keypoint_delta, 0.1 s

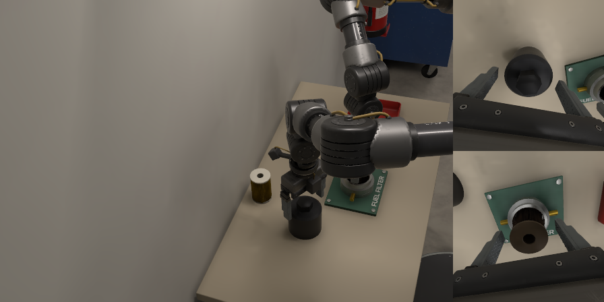R 245 1095 1092, 1 100 0, 34 -1 94, 90. L 88 1094 971, 0 100 0, 79 0 62, 102. Camera 1187, -7 68 73, 99 10 0

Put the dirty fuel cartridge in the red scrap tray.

R501516500499500500499501500 L480472522482500520504501495
